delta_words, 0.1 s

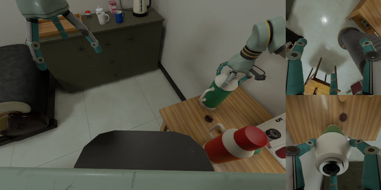R 404 445 394, 0 100 0, -98 0 20, 91, tips 0 -57 146, 45 27 146, -45 27 146. L -208 206 305, 0 100 0, 100 0 -2, 142, tips 0 82 147, 71 -41 147, -71 -41 147. Base. Camera 656, 0 82 57, 100 0 0

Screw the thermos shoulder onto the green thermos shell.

R right 1 down 6 away 1 cw 37 close 15t500541491i451472478m548471478 L right 0 B500500500
